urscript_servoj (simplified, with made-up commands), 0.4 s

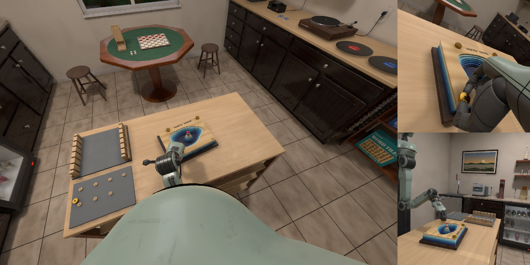R joints -14 -9 132 -16 -86 29, 491 67 61, 7 7 -100, 95 -29 5, 8, tips 23 37 129, 24 75 131, 8 54 76, -13 51 67. Torso joints 625. Base. Camera 103 -10 796, 59 -9 -81, -15 -99 0
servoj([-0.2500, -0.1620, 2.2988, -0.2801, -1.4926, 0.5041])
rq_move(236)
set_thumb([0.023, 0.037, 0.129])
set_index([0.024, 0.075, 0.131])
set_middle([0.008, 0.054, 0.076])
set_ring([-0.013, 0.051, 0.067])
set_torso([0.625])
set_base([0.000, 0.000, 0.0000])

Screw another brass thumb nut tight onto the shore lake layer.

servoj([-0.4303, -0.1196, 2.2368, -0.6050, -1.6755, 1.1317])
rq_move(255)
set_thumb([0.023, 0.044, 0.126])
set_index([0.025, 0.067, 0.127])
set_ring([-0.013, 0.051, 0.068])
set_base([0.000, 0.000, -0.0002])
